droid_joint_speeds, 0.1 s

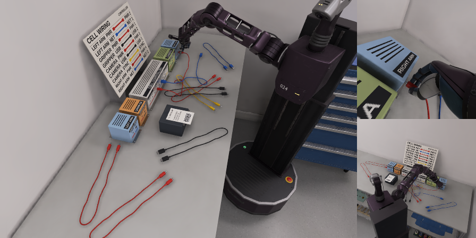R joints 139 57 114 75 -32 25 -74, 98 -729 53, 9 -15 -99, -85 -53 1, 7, tips 13 29 104, 21 48 105, 6 48 105, -9 36 47, -18 35 43. Torso joints 633. Base. Camera 993 237 831, -45 -51 -73, -74 67 0

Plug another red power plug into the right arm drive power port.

[-0.02, 0.03, 0.05, -0.09, 0.00, 0.07, -0.02, 1.00, 0.000, 0.000, 0.000, 0.000, 0.000, 0.000, 0.000, 0.000, 0.000, 0.000, 0.000, 0.000, 0.000, 0.000, 0.000, 0.000, 0.000, 0.000, 0.00]
